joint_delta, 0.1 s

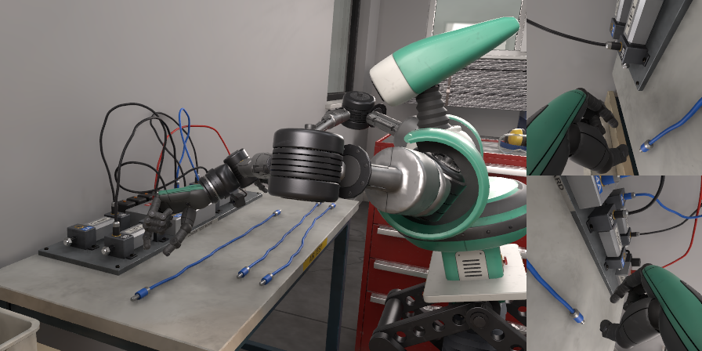R joints 126 30 -110 115 57 -106 70, 530 -162 82, -2 -66 -75, 100 -7 4, 15, tips 15 26 124, 15 69 126, 6 43 74, -10 40 66, -21 39 59. L joints 135 63 -124 122 39 -90 53, 551 356 81, 3 67 -74, -99 -8 -10, 16, tips 15 -26 124, 15 -68 125, 6 -44 75, -10 -40 66, -21 -39 59. Torso joints 132. Base. Camera 44 1060 413, 38 -90 -21, -92 -40 5

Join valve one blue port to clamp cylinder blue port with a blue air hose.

R513455436495508505507499t500500500i500500500m500500500r500500500l501500500 L452533506502442513427499t500500500i500500500m500500499r500500500l501500500 T501 B500500500
